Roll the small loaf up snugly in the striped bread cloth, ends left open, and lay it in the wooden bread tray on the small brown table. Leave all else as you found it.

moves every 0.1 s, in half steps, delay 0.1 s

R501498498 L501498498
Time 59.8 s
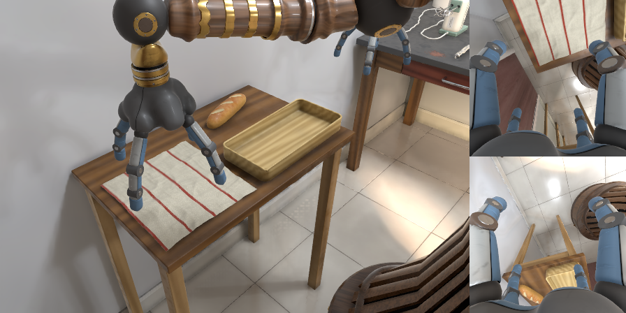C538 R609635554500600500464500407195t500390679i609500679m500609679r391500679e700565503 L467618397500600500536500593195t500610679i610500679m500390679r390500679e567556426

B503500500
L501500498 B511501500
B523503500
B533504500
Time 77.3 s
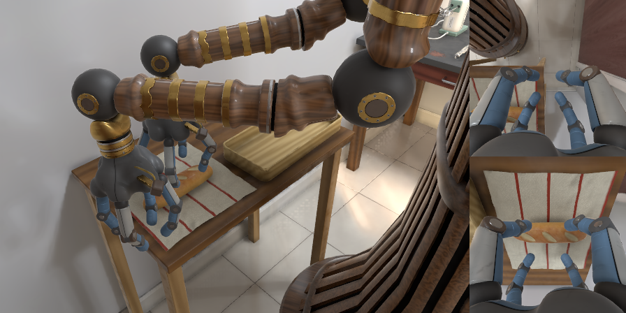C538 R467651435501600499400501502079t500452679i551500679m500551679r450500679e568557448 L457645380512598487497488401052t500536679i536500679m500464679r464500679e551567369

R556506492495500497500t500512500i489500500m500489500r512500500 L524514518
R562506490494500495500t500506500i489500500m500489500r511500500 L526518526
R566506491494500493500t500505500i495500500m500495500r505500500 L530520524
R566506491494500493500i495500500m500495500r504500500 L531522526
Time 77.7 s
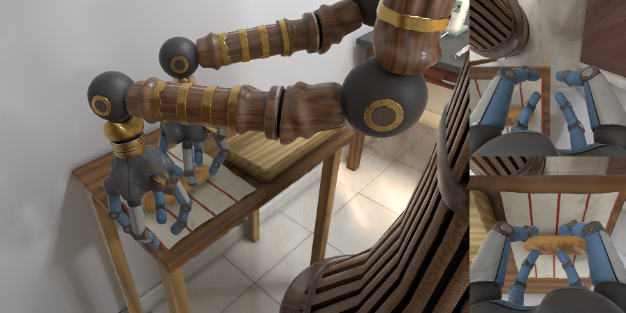C538 R478652432504600496400504502058t500462679i540500679m500540679r462500679e578562454 L461648384512598487497487401052t500536679i536500679m500464679r464500679e553567363

R566506489494500493500t500503499i497500499m500497499r503500499 L531524526
R566506489492500494500t500506497i492500497m500492497r508500497 L528524525e500500479
R566506489492500494500t500499500i499500500m500499500r500501500 L525524522
R566506489494500493500t500498501 L520526517
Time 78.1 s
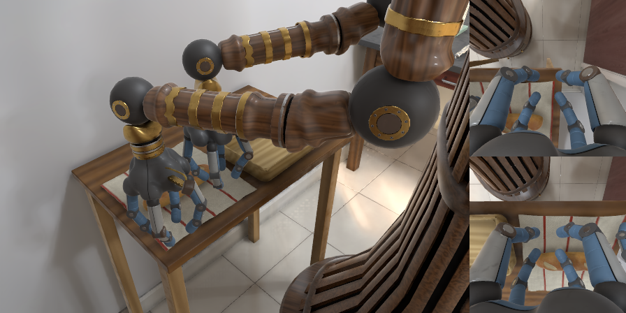C538 R495654429508599491400508502047t500467677i534500677m500534677r467500677e588565463 L468655390512598487497487401052t500536679i536500679m500464679r464500679e553567357

R562512490494500493500i502500502m500502502r497500502 L512528511
R554520492494500495500 L506528505
R536528496 L505526503
R518536497498500499500 L504524501
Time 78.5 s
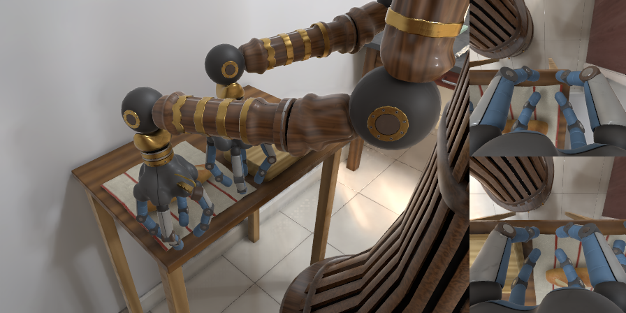C538 R506658427511599488401511502052t500464679i536500679m500536679r464500679e594567470 L469662391512598487497488401052t500536679i536500679m500464679r464500679e553567359

R508536500 L502520499
R502530501 L500514500
R502522501 L502510501
R502514501 L502508501
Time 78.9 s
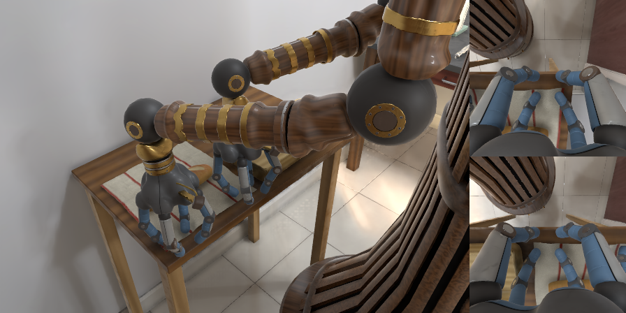C538 R507665427512599488401512502052t500464679i536500679m500536679r464500679e593566469 L469665391512598488497488401051t500536679i536500679m500465679r465500679e553567361

R502506501500500500500 L504506499
Lm499498501
Lr498498501
Rr499501500 Lm499497501
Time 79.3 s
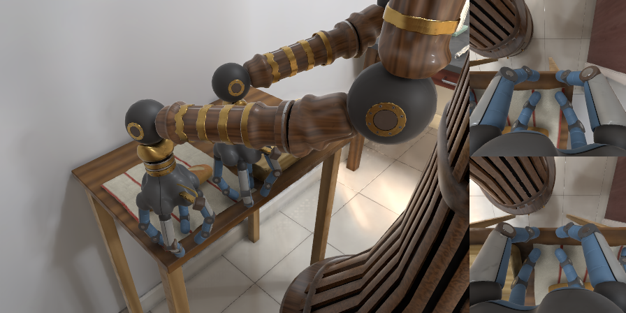C538 R507666427512599488401512502051t500464679i536500679m500535679r465499679e593566468 L469665391511599488497488401050t500536679i536500679m501466678r465501678e553567361

Rt500503500i497500500m499498500r502501500 Lt500497500i497500500m499501501r501498501
R500502500t500505500i495500500m500495500r504501500 L504504499t500495500i494500500m499503501r504499501
R500504500t500505500i495500500 L504502501t500495500
R498502501t500505500i494500500m500496500r504500500 L505502503t500495500i494500500m499504501r504499501
R496502501t500505500i494500500m500496501r504500501 L506504505t500495500i494500500m499504500r505499500
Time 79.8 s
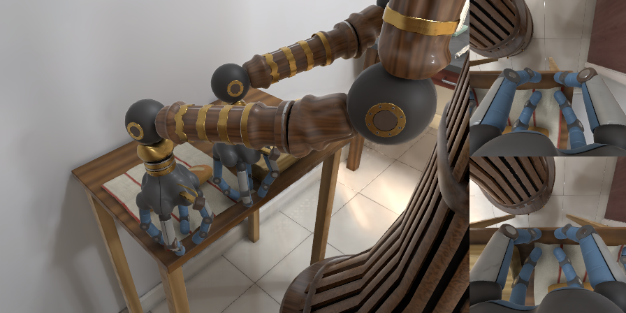C538 R506666427512599488401512502041t500470679i530500679m500530678r470500678e592566468 L469665392512599488497488401041t500530679i530500679m501470679r470501679e553567361

R496502501t500505500i494500500m500496501 L504504505t500495500i494500500m499504500r505499500
R496502501t500505500i494500500m500496501r504501501 L504504505t500495500i494500499m500504500r505498500
R496502501t500505500i494500499m500496500r504501500 L504502505t500495500i494500500m500503501r504498501
R496502501t500505500i494500499m500495500r504501500 L504502505t500495500i494500500m500503501r504499501
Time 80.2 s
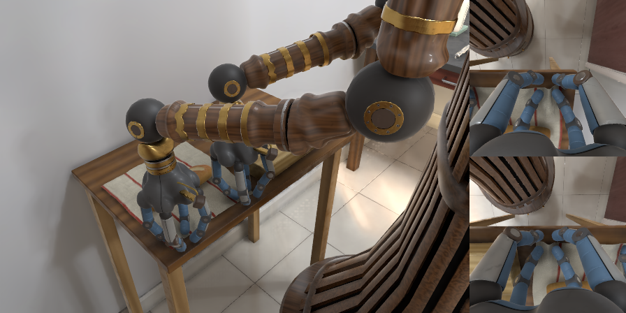C538 R504666427512599488401512502028t500476679i523500679m500524679r476499678e591566466 L469666393512599488497488401028t500523679i523500679m500475678r477501678e553567363

R496502501t500505500i494500500m500496501r504501501 L504502507t500495500i495500500m500503501r504499501
R496502501t500505500m499496501r504501501 L506502507t500495500i494500500m499504501r504499501
R498502501t500505500i495500500m499496500r504501500 L506504507t500495500i494500500m499504501r505499501
R498504501t500505500i494500500m500495500r505501500 L504504507t500495500i494500500m500504501r505499500
